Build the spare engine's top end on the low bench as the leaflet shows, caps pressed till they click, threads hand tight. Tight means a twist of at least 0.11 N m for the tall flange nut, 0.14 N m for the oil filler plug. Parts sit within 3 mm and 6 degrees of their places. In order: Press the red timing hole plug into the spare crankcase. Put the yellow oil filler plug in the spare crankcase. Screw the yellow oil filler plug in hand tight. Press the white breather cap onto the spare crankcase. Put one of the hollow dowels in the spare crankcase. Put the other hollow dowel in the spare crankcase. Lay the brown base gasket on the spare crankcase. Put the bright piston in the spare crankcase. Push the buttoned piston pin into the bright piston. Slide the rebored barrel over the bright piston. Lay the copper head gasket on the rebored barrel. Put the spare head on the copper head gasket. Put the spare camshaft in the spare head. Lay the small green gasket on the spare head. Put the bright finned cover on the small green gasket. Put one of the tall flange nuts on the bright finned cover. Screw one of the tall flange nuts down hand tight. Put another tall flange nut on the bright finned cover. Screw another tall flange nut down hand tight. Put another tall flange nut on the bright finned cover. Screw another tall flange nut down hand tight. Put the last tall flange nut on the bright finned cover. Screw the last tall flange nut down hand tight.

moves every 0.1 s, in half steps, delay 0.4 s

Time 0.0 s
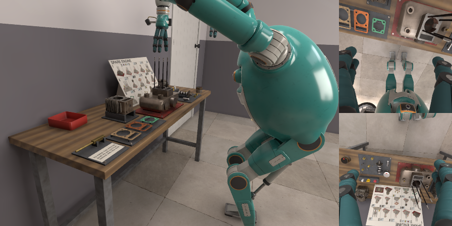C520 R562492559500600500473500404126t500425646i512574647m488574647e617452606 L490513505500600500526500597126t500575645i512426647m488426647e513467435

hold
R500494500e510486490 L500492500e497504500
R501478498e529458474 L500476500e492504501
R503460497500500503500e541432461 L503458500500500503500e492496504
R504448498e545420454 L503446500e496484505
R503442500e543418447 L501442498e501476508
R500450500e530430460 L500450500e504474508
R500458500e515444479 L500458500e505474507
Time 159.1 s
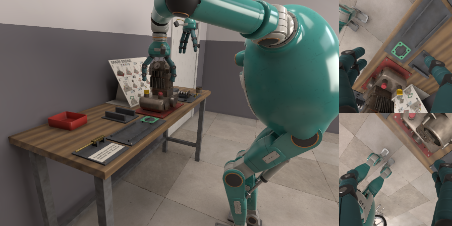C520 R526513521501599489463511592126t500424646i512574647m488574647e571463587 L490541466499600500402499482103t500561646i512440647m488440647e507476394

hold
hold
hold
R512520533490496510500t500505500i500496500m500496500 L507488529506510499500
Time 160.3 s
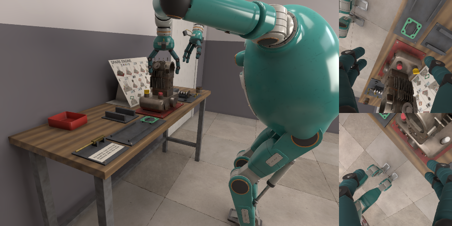C520 R532526543478591464459525588105t500438646i512560647m488559647e597476609 L495533486503599513400502506103t500561646i512440647m488440647e503477403

R534586592504518547500t500508500i500488500m500488500
R531588582507520549500t500509500i500488500m500488500
R526586573509524553500t500509500i500488500m500488500
R523582557503534557500t500509500i500488500m500488500
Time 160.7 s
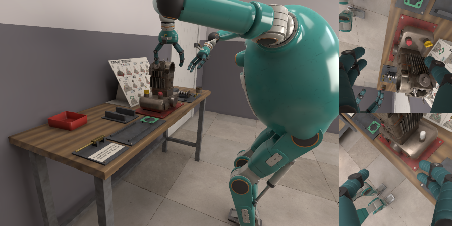C520 R540543564447573458462524589082t500445646i512546647m488544646e635478616 L500527502506597523403500526103t500561646i512440647m488440647e501476413

R519576546498542557500t500509500i500488500m500488500
R514574540498552557500t500511500i500489500m500494500
R510574529499564558500t500512500i500495500m500495500
R508578519503574557500t500512500i500496500m500496500
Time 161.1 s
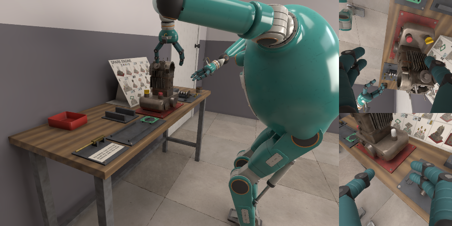C520 R546562582414544474474506596056t500457646i512530647m488529647e647484615 L500526502507597524404500527103t500561646i512440647m488440647e500476413

R503578513515578545500t500513500
R501572506522574533500t500506498i500493498m500494498 L500500500
R500542500515546517500t500504500i500499500m500499500
R497514497505518507500t500506498i500496499m500496499
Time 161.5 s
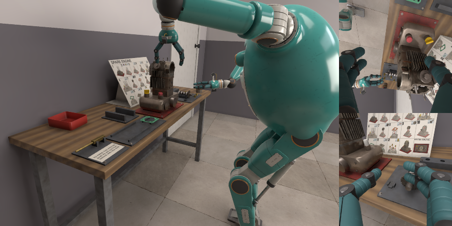C520 R548575589401510508509504600036t500468646i512521647m488522646e645507614 L500526502507597524404500526103t500561646i512440647m488440647e500476413

Rt500514496i500492498m500491498
Rt500502500i500499500m500499500
Rt500497502i500504501m500504501
hold
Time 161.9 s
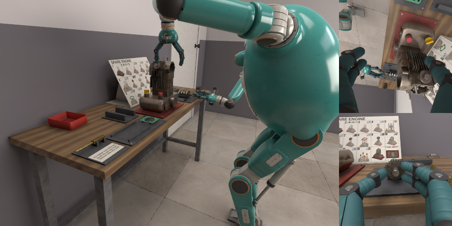C520 R549586591413487547548499588022t500478645i512517646m488518646e641542599 L500526502507597524404500526103t500561646i512440647m488440647e500476414

R496500502
R496500502
hold
hold
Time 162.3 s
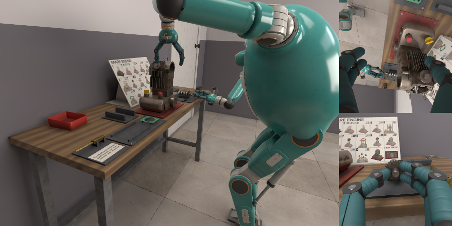C520 R549586591413486547548499588018t500481645i512516646m488517646e641543598 L500526502507597524404500526103t500561646i512440647m488440647e500476414

R486510504
R475518508
R474516510
R480508509
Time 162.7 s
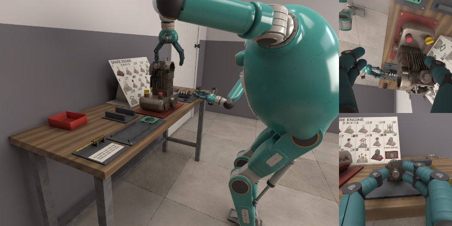C520 R548586591413486547548499588022t500480646i512519646m488519646e640543599 L500526502507597524404500526103t500561646i512440647m488440647e500476414

R481502511
R482502509
R489500504
R496500502
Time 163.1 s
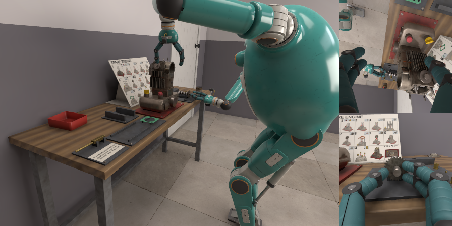C520 R543589593413486547548499588022t500480646i512519646m488519646e637545597 L500526502507597524404500526103t500561646i512440647m488440647e500476414

hold
hold
hold
hold
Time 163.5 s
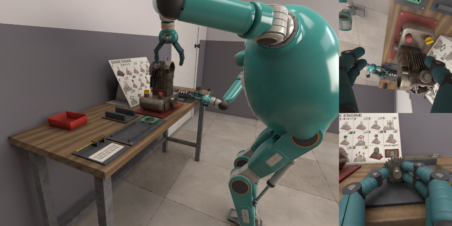C520 R541589594413486547548499588022t500480646i512519646m488519646e636545597 L500526502507597524404500527103t500561646i512440647m488440647e500476414

R502500501
Rt500499499
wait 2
Rt500500501
hold
Rt500504500i500495500m500496500
Rt500505500
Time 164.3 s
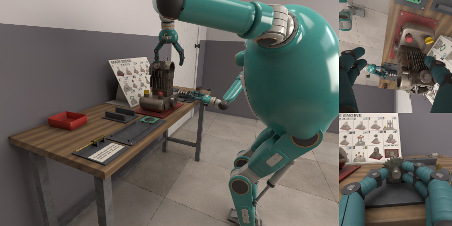C520 R541589595413486547548499588023t500479645i512519646m488519646e636545597 L500526502507597524404500526103t500561646i512440647m488440647e500476414

Rt500506500m500496500
Rt500505500i500495500m500496500
Rt500505500i500495500m500496500
Rt500505500i500495500m500496500
Rt500500499i500495500m500496500
Rt500499500i500495500m500501500
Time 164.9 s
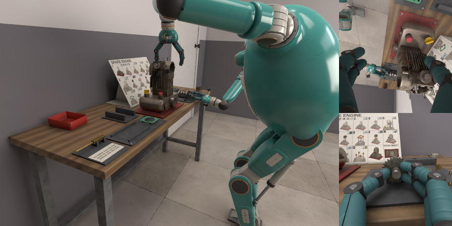C520 R541589595413486547548499588015t500483646i512515646m488516646e636545597 L500526502507597524404500526103t500561646i512440647m488440647e500476414

Rt500507497i500497498m500496498
Rt500520492i500490495m500488495
Rt500525488i500486493m500483493
R502502501t500521489m500482492
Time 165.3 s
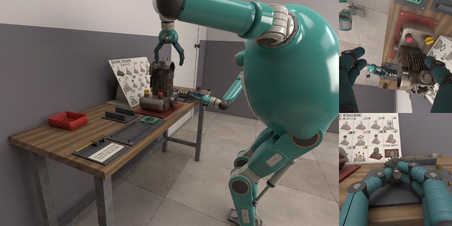C520 R541589594413487547548499588008t500487646i512510647m488513647e636545597 L500526502507597524404500526103t500561646i512440647m488440647e500476414

Ri500490495m500479491
Rt500520489i500494497m500478490
Rt500522487i500493497m500475488
Rt500525485i500491496m500473487
